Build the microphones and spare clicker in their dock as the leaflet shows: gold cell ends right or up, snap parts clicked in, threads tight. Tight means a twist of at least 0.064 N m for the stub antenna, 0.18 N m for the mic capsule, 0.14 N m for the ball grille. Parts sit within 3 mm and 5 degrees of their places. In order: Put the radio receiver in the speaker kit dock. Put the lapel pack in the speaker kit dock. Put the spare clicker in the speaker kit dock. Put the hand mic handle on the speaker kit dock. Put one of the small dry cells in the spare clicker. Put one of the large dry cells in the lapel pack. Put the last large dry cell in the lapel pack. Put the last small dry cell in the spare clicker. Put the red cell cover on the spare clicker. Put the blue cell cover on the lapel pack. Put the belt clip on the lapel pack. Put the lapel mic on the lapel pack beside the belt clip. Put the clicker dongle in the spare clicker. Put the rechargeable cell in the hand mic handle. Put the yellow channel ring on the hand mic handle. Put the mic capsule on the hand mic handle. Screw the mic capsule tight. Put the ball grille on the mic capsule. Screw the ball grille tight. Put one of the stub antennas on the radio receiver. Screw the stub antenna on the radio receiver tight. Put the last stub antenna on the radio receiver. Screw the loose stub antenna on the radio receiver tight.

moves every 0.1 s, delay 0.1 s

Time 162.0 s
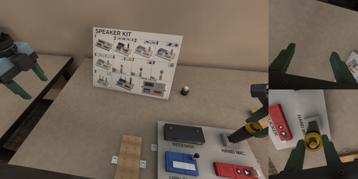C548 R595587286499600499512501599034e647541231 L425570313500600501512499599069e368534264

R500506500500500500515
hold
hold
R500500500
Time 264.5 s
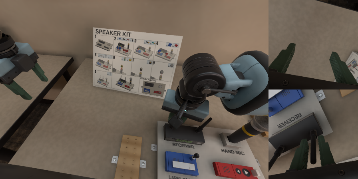C548 R540595295500600499402500517021e614549278 L425570313500600501512499599069e368534264

R500500500500452500479
R500500500500491500500
R500500500500533500500e501498500
R500500500500552500500
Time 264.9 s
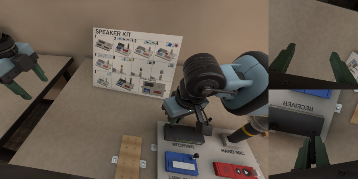C548 R540595295500600500402500481009e614549278 L425570313500600501512499599069e368534264

R500500500500555500500
R500500500500555500500
R500500500500556500500e500499500
R500500500500556500500
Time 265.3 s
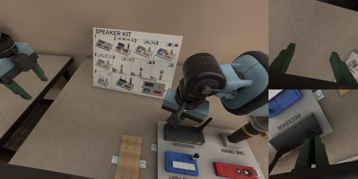C548 R540595295500600499419500559009e614549278 L425570313500600501512499599069e368534264

R500500500500555500500
R500500500500555500500
R500500500500556500500e501499500
R500500500500556500500
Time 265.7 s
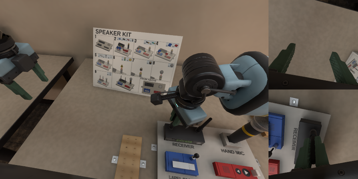C548 R540595296500600499490501599009e614549278 L425570313500600500512500599069e368534264

R500500500500555500500
R500500500500555500500
R500500500500556500500e500500500
R500500500500556500500
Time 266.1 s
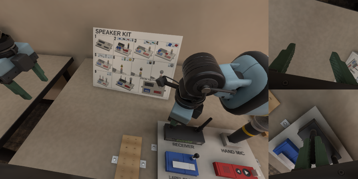C548 R540595296500600499567501574009e614550278 L425570313500600501512499599069e368534264

R500500500500556500500
R500500500500556500500
R500500500500555500500e502499499
R500500500500555500500
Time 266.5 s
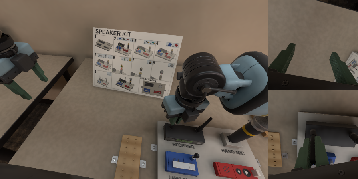C548 R540595296500600499600500500009e614550278 L425570313500600501512499599069e368534264

R500500500500556500500
R500500500500556500500
R500500500500555500500e500499500
R500500500500555500500
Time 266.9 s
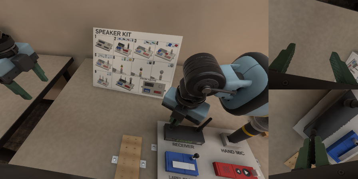C548 R540595296499600499567500426009e614551278 L425570313500600501512500599069e368534264

R500500500500552500500
R500500500500533500500
R500500500500511500500
hold
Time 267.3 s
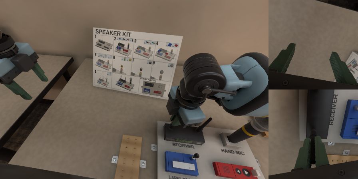C548 R540595296499600499514499401009e614551278 L425570313500600501512499599069e368534264

hold
R500500500500477500512
R500500500500454500500
R500500500500445500500
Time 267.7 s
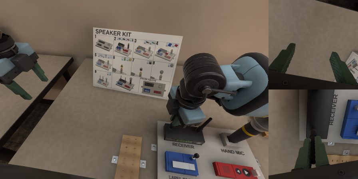C548 R540595296499600499536499407017e614551278 L425570313500600501512499599069e368534264

R500500500500444500500e499495501
R500500500500445500500
R500500500500444500500
R500500500500445500500
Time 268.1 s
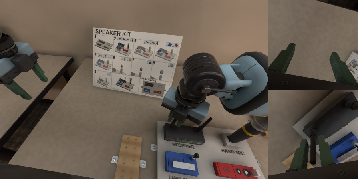C548 R540595296500600499593500464021e614550278 L425570313500600501512499599069e368534264

R500500500500445500500
R500500500500444500500
R500500500500445501500
R500499500500445501500e500495500
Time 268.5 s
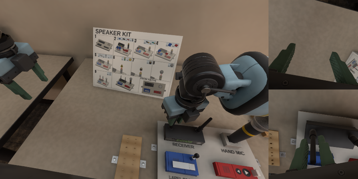C548 R540595295500600499589501545021e614550278 L425570313500600501512499599069e368534264

R500499500500444500500
R500500500500444500500
R500501500500444500500
R500500500500445500500
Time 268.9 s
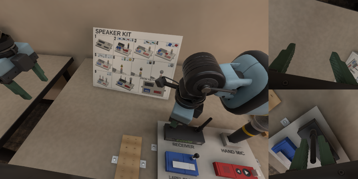C548 R540595296500600499526501596021e614549278 L425570313500600501512499599069e368534264

R500500500500445500500
R500500500500445500500
R500500500500445500500e500497500
R500500500500444500500
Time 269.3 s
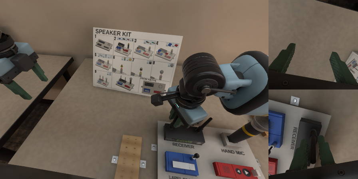C548 R540595296500600499447501585021e614549278 L425570313500600501512499599069e368534264

R500500500500444500500
R500500500500444500500
R500500500500444500500
R500500500500445500500
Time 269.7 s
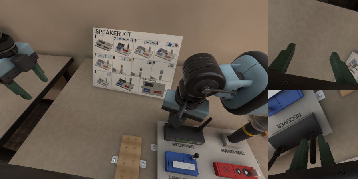C548 R540595296500600500401500517021e614549278 L425570313500600501512500599069e368534264

R500500500500452500479
R500500500500490500500e500497500
R500500500500532500500
R500500500500553500500
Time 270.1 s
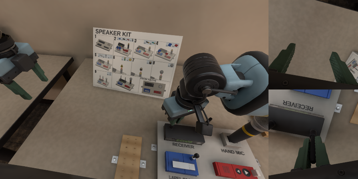C548 R540595296500600500402499480009e614549278 L425570313500600501512499599069e368534264

R500500500499556500500
R500500500499556500500e501499500
R500500500500556500500
R500500500500556500500
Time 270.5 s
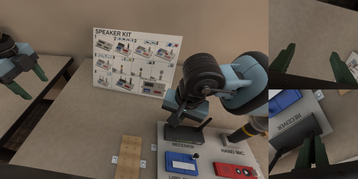C548 R540595296500600499420500560009e614549278 L425570313500600501512500599069e368534264

R500500500500555500500
R500500500500555500500e500499500
R500500500500556500500
R500500500500556500500
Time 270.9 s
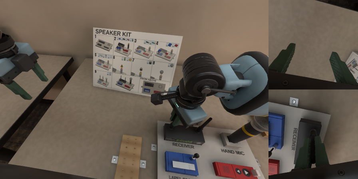C548 R540595296500600499489501599009e614549278 L425570313500600501512499599069e368534264

R500500500500556500500
R500500500500555500500e500499500
R500500500500556500500
R500500500500556500500
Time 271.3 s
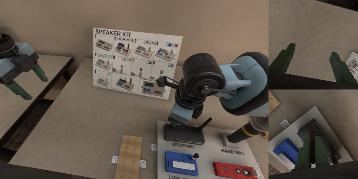C548 R540595296500600499567501574009e614550278 L425570313500600501512499599069e368534264

R500500500500555500500
R500500500500555500500e500500500
R500500500500556500500
R500500500500556500500
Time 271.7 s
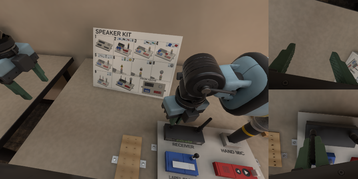C548 R540595296500600499600500501009e614550278 L425570313500600500512500599069e368534264

R500500500500556500500e500500500
R500500500500555500500
R500500500500556500500
R500500500500556500500
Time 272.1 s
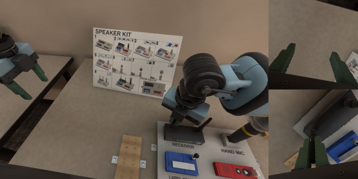C548 R540595296499600499567500426009e614551278 L425570313500600501512499599069e368534264

R500500500500552500500e500500500
R500500500500532500500
R500500500500512500500
hold
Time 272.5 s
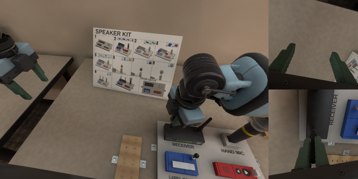C548 R540595296499600499514499401009e614551278 L425570313500600501512499599069e368534264

hold
R500500500500478500512
R500500500500457500500
R500500500500449500500
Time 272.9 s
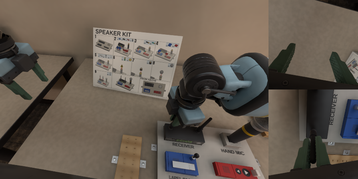C548 R540595296499600499535499406021e614551278 L425570313500600501512499599069e368534264

R500500500500449500500
R500500500500448500500e501497500
R500500500500449500500
R500500500500449500500
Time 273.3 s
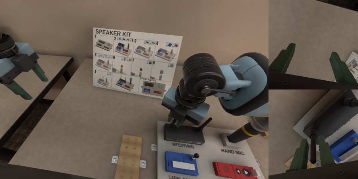C548 R540595296500600499590500457021e614550278 L425570313500600501512500599069e368534264

R500500500500448500500
R500500500500449500500
R500500500500449500500
R500500500500448500500e501496500
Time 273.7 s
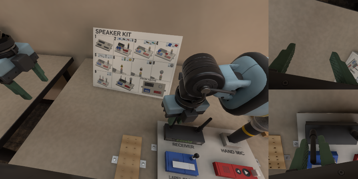C548 R540595295500600499595500532021e614551278 L425570313500600501512499599069e368534264

R500500500500449501500
R500500500500449501500
R500500500500448500500
R500500500500448500500
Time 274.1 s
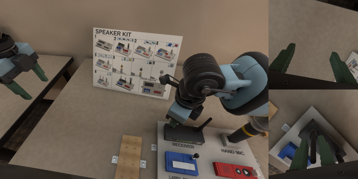C548 R540595295500600499546501589021e614550278 L425570313500600501512499599069e368534264

R500500500500449500500
R500500500500449500500
R500500500500449500500e501497500
R500500500500449500500
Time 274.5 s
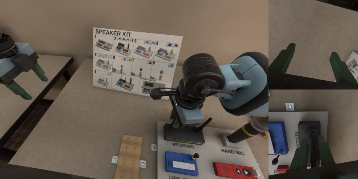C548 R540595295500600499471501596021e614549278 L425570313500600501512499599069e368534264

R500500500500448500500
R500500500500448500500
R500500500500456500479
R500500500500493500500
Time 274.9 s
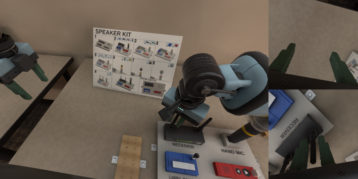C548 R540595295500600499413500549021e614549278 L425570313500600501512499599069e368534264

R500500500500534500500e500498500
R500500500500552500500
R500500500500555500500
R500500500500556500500
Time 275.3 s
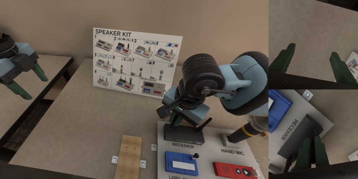C548 R540596296500600499444501583009e614549278 L425570313500600501512499599069e368534264

R500500500500557500500e501499500
R500500500500555500500
R500500500500556500500
R500500500500556500500
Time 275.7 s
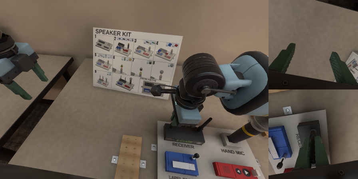C548 R540595296500600499524501597009e614550278 L425570313500600501512499599069e368534264

R500500500500555500500e500500500
R500500500500555500500
R500500500500556500500
R500500500500556500500
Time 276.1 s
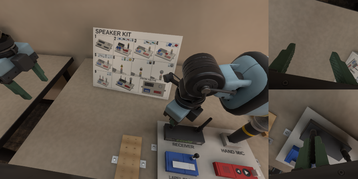C548 R540595296500600499588501547009e614550278 L425570313500600501512499599069e368534264

R500500500500556500500e500499500
R500500500500556500500
R500500500500554500500
R500500500500542500500
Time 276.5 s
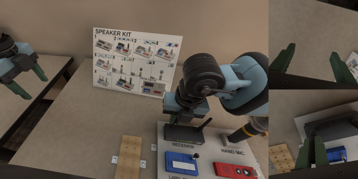C548 R540595296500600499594500466009e614551278 L425570313500600501512499599069e368534264

R500500500500530500500
R500500500500525500500
R500500500500523500500e500498500
R500500500500500500500
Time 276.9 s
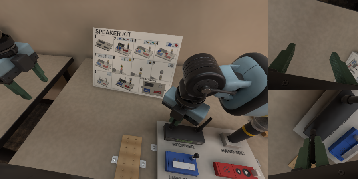C548 R540595296500600499569500428009e614551278 L425570313500600501512499599069e368534264

hold
hold
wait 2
R500500500500501500500
R500500500500509500500
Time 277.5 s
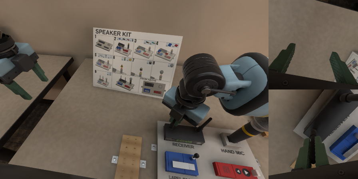C548 R540595296500600499572500430009e614551278 L425570313500600501512500599069e368534264

R500500500500517500500
R500500500500521500500
R500500500500521500500
R500500500500513500500
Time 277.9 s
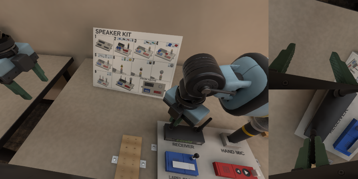C548 R540596296500600499553499415009e614551278 L425570313500600501512499599069e368534264

R500500500500505500500
hold
hold
R500500500500500500514
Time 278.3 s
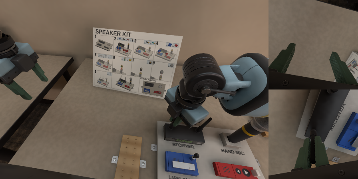C548 R540596296500600499546499411009e614552278 L425570313500600501512499599069e368534264

hold
hold
hold
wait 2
R500494500
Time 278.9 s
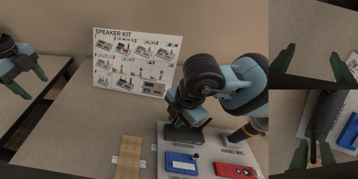C548 R540595296500600499546499411023e614552278 L425570313500600501512499599069e368534264

R500487500
R500476500e500484502
R502467500500499500500e501469501
R511461499500497500500e508467495
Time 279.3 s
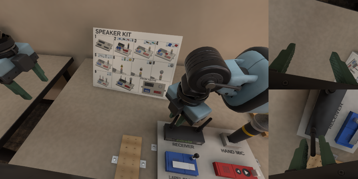C548 R540588296500600499546500411023e614544278 L425570313500600500512500599069e368534264

R522461498500495500500e518464485
R537466497500492500500e527472475
R551471496500489500500
R560477495499486500500
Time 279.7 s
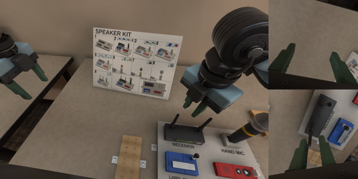C548 R552572295500600500554500416023e626533268 L425570313500600501512499599069e368534264

R565479494500485500500e537492452 Le500501500
R567483494500485499500e534492448
R566486494500485499500e528499451
R560491495499486500500
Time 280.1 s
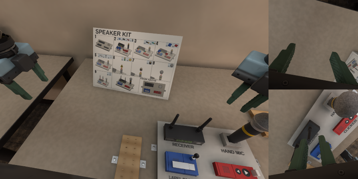C548 R580564293500600500571500430023e641531247 L425570313500600501512499599069e368535264

R553495496500488500500
R538499497500492499500
R524500498500495499500
R511500500500497499500
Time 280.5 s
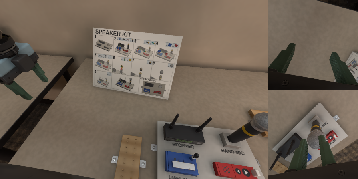C548 R600562292499600500581501442023e646534235 L425570313500600501512499599069e368535264

hold
hold
hold
R506498501500500500540
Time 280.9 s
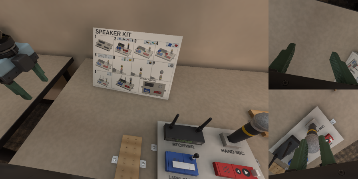C548 R602562292500600500582500443023e646534235 L425570313500600501512499599069e368535264

R515496504500500500540
R528493507500500500540
R539491510500500500539
R544491511
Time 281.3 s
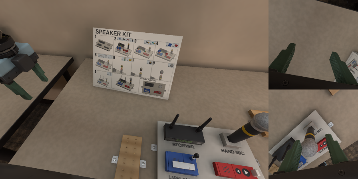C548 R611560294499600500583500444063e647535233 L425570313500600501512499599069e368535264

R542493511
R532496508
R521498505
R510499503
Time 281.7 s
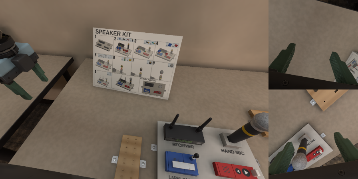C548 R626557298499600500582501443080e647535232 L425570313500600501512499599069e368535264

hold
R500500500
hold
hold
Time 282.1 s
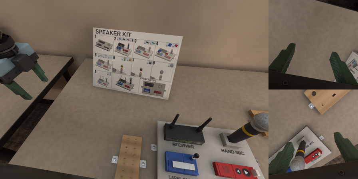C548 R628557299499600500582501443080e647535232 L425570313500600501512499599069e368535264

hold
hold
hold
hold
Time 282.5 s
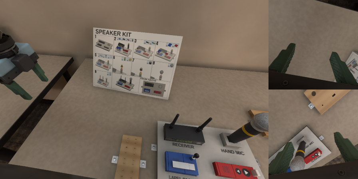C548 R628557299499600500582501443080e647535232 L425570313500600501512499599069e368535264

hold
hold
hold
hold
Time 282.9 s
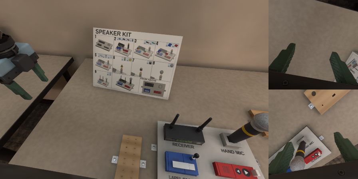C548 R628557299499600500582501443080e647535232 L425570313500600501512499599069e368535264

done
